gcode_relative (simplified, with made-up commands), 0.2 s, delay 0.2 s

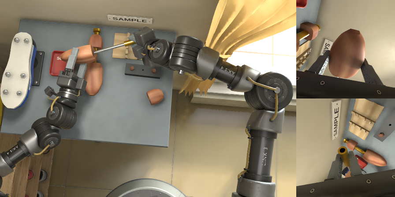R 699 -93 190, 57 37 -73, -74 -15 -66, 17. L 698 89 150, 91 -42 1, 9 21 97, 70. Base. Camera 255 -38 1286, 22 -6 -97, -20 -98 1

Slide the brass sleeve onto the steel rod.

T1 G91 G1 X-0.7 Y12.9 Z-2.1 A0.0 B0.0 C0.0 S0.1
T2 G91 G1 X0.0 Y0.0 Z0.0 A0.0 B0.0 C0.0 S60.5
